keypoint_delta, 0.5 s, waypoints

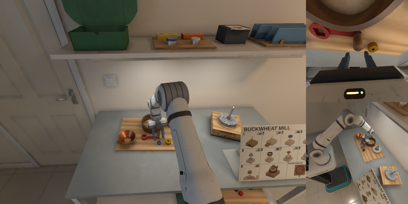R 38 719 564, 14 87 -48, 96 0 27, 45. Base. Camera 784, 0 61 79, 100 0 0

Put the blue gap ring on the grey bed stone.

R500537499500500501500500501 B500500500
